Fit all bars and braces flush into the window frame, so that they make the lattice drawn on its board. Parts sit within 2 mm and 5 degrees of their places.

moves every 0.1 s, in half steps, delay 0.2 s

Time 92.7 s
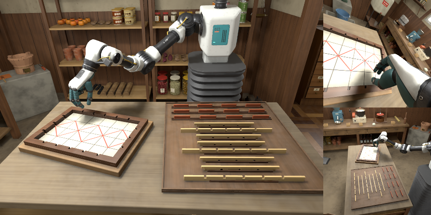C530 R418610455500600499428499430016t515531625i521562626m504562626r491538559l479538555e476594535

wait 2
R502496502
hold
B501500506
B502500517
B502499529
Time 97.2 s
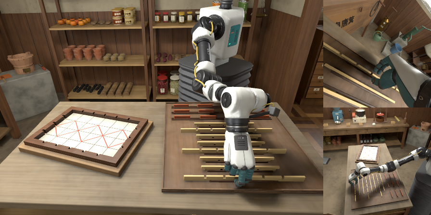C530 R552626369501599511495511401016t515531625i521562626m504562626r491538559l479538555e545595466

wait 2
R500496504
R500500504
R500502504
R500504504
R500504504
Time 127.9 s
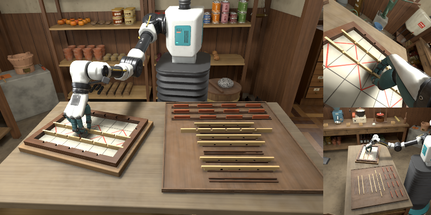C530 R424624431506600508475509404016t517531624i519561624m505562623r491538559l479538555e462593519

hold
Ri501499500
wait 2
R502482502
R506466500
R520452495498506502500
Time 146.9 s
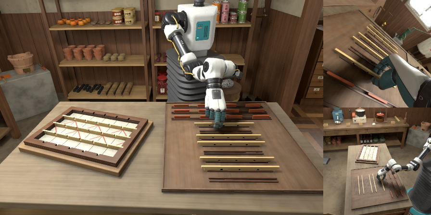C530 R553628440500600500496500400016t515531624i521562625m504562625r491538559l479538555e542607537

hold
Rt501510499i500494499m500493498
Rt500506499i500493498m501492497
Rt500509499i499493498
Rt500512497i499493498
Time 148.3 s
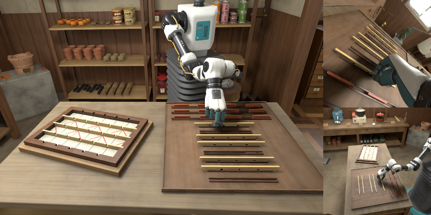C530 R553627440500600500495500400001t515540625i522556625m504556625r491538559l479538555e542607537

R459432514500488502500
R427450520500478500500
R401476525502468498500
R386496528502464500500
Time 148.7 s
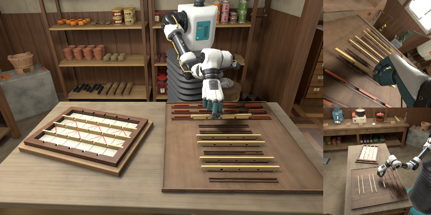C530 R548617441500600500501500400001t515540625i522556625m504556625r491538559l479538555e540605535

R382496530502462500500
R384498532502462500500
R384496530502462500500
R388498530502464500500
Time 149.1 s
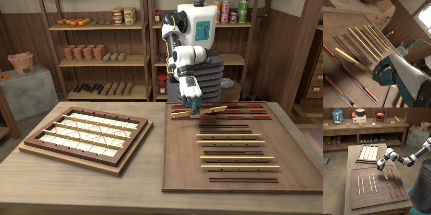C530 R526616446500600501524501403001t515540625i522556625m504556625r491538559l479538555e520611534

R388496530500464498500
R386498530502464498500
R386496530502464498500
R386498530502464498500
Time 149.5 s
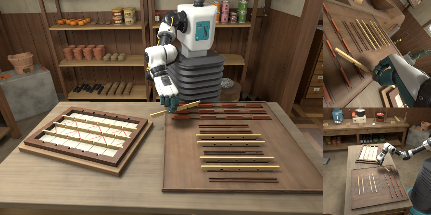C530 R503616451499600501547502412001t515540625i522556625m504556625r491538559l479538555e491610537

R386496530500464498500
R386496530500464498500
R390496528500464500500
R400498527502466500500
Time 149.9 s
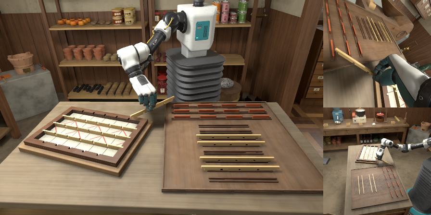C530 R481616457499600502567502426001t515540625i522556625m504556625r491538559l479538555e467600544

R415498524502472500500
R435496519500478500500
R455496516500484500500
R477496511
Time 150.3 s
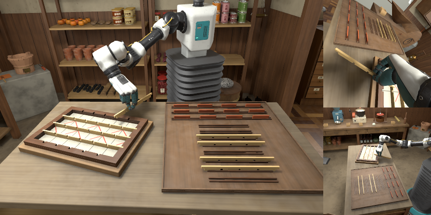C530 R462616461499600503581502441001t515540625i522556625m504556625r491538559l479538555e457590546

R492496506
hold
hold
hold
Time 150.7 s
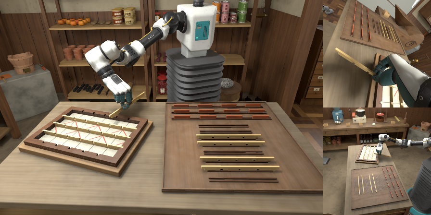C530 R457616462499600503584502446001t515540625i522556625m504556625r491538559l479538555e456588546

B500498501
B500492505
B501484511
B502475518
B503467523
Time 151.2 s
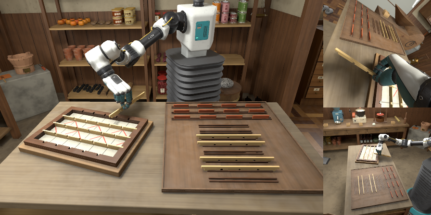C530 R457616462499600503584503446001t515540625i522556625m504556625r491538559l479538555e455588545

B503460528
B504455531
B504451533
B504450535
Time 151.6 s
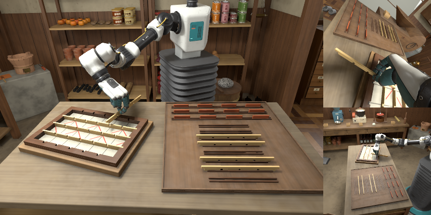C530 R454616449499600503588502452001t515540625i522556625m504556625r491538559l479538555e445588530

B504449536
B504450535
B504452533
B504457530
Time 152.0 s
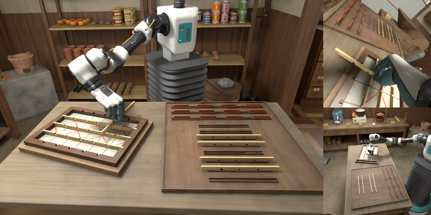C530 R452616434499600503592502460001t515540625i522556625m504556625r491538559l479538555e437588516

B503463526
B502469521
B502477516
B501486510
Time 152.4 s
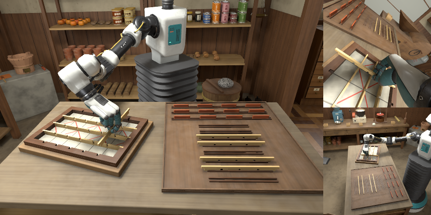C530 R451617419498600503595503468001t515540625i522556625m504556625r491538559l479538555e429588500

hold
R504494506
hold
hold
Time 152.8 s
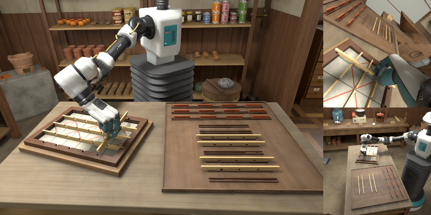C530 R452616414498600503596503472001t515540625i522556625m504556625r491538559l479538555e426588494

hold
hold
hold
hold
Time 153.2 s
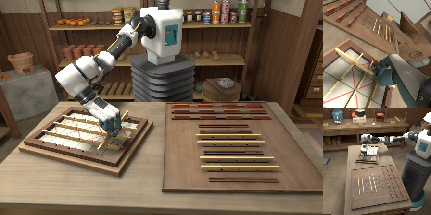C530 R452616414498600502596503471001t515540625i522556625m504556625r491538559l479538555e427588494

hold
R500498504498502500500
R498502504498506502500
R498504506498508502500
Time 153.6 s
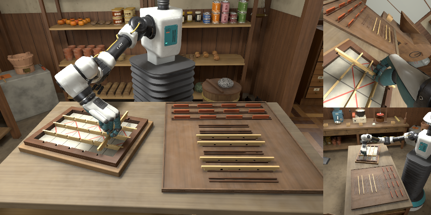C530 R452616414498600502596502471001t515540625i522556625m504556625r491538559l479538555e427588494

R500506506498508502500
R500506506
R500504504498502500500
R500504504
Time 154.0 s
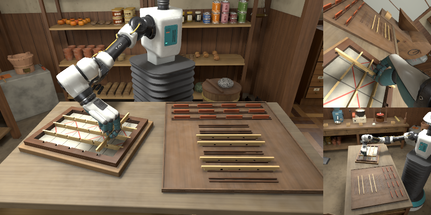C530 R451618414497600501594503467001t515540625i522556625m504556625r491538559l479538555e424588496

R502506504
R502508504
R502508502
R500508502
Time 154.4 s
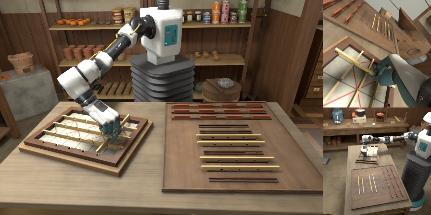C530 R451620415497600501594503467001t515540625i522556625m504556625r491538559l479538555e423589497

R500508504
R500508504
R500508504
R502508504
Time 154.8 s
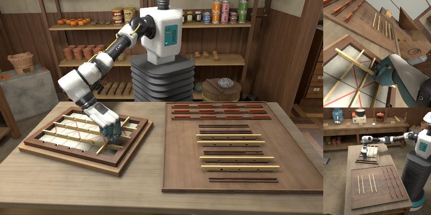C530 R451622414497600501594503467001t515540625i522556625m504556625r491538559l479538555e423589497

R502506504
hold
hold
Rt501492500i500504500m500505500
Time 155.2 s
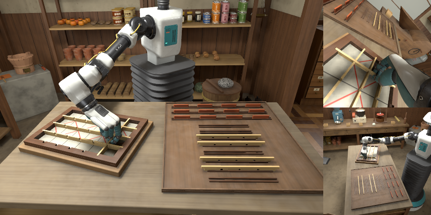C530 R451624414497600501594503467001t515540625i522556625m504556624r491538559l479538555e423590497

Rt503494499i499504500
Rt504494499i499505500m501505500
Rt501492500i499504500m500505500
Rt498496500i500504500m500502500
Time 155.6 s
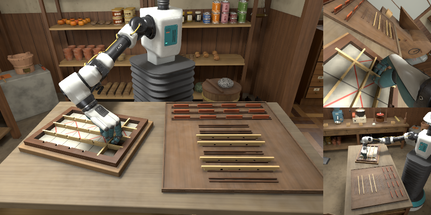C530 R451624414497600501594503467009t517535624i521559624m504560624r491538559l479538555e423590497

Rt497498501i500502501m499501501
hold
Ri500499501
Rt499501500m500499500
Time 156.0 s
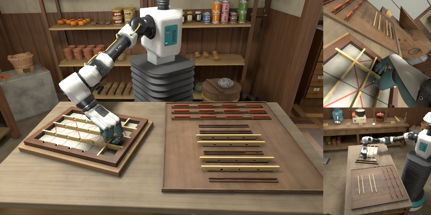C530 R451624415497600501594503467018t516530624i521563625m504563625r491538559l479538555e423590497

hold
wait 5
R502478504
R506462504500502500500
R526448505500510500500
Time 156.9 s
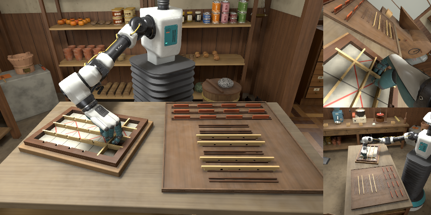C530 R451624415497600501594503467016t515531625i521562626m504562625r491538559l479538555e423590497

R554452507500520500500
R582466506498528500500
R600486507498536500500
R610496508498538498500
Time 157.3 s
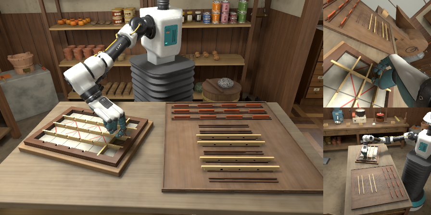C530 R458616415497600501591503459016t515531625i521562626m504562625r491538559l479538555e423589497

R612498508500540498500
R610496508500540498500
R608496510500540500500
R608496510498540500500
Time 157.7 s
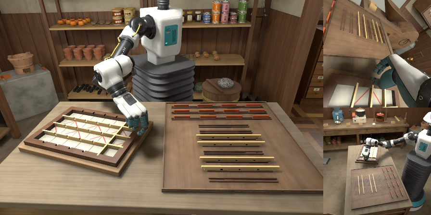C530 R478615416498600501578502437016t515531625i521562626m504562625r491538559l479538555e433599497

R610496508498540500500
R610498508498540500500
R608498508498540502500
R608498508500540502500
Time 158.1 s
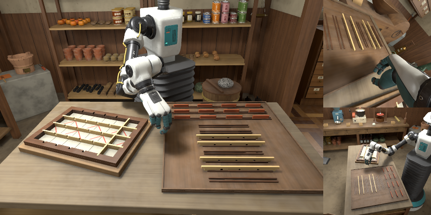C530 R499615417500600501558501419016t515531625i521562626m504562625r491538559l479538555e458610497

R608496508500540502500
R608496508498538500500
R608496508498538500500
R606496508498538500500
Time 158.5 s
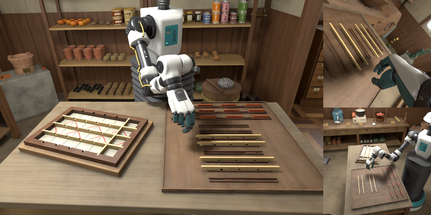C530 R523616418500600501532501405016t515531625i521562626m504562625r491538559l479538555e493611502

R604498507498538502500
R592498509498536502500
R580496508498530500500
R560496505498522500500
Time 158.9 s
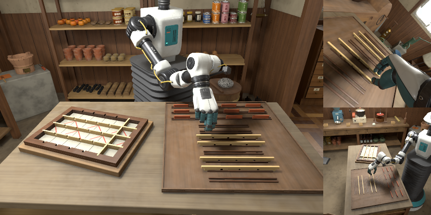C530 R540616419500600501510501401016t515531625i521562626m504562625r491538559l479538555e508606507

R544496504498516500500
R522498503
hold
hold
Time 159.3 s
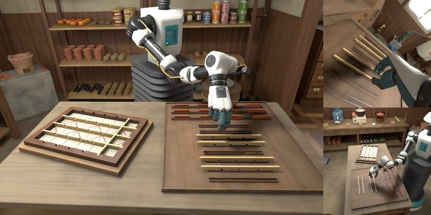C530 R551616420500600500496500400016t515531625i521562626m504562625r491538559l479538555e518600509

hold
hold
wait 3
R500510502
R500524502
